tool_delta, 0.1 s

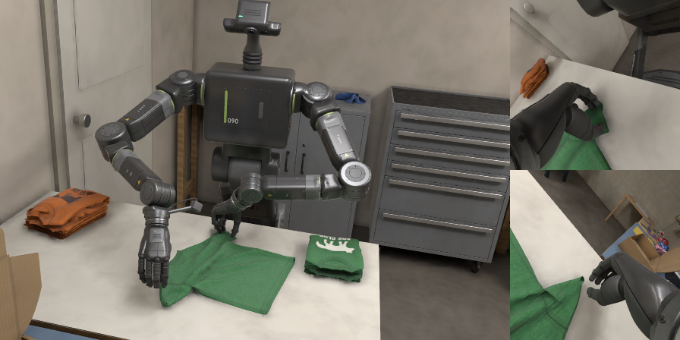R -186 762 1109, 1 100 -5, 13 -5 -99, 12, tips 15 34 125, 21 60 125, 4 61 125, -13 61 122, -27 63 109. L -35 810 1477, 0 100 0, 75 0 -66, 35, tips 15 -22 124, 24 -71 125, 6 -72 125, -10 -40 66, -21 -39 59. Base. Camera 1590, 3 37 93, 100 -7 0

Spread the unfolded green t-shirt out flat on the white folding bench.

R500500500500500500499t500501500i500500500m500500500r500500500l500500500 L498502480500500498500t500501500i500500500m500499500r500500500l500500500
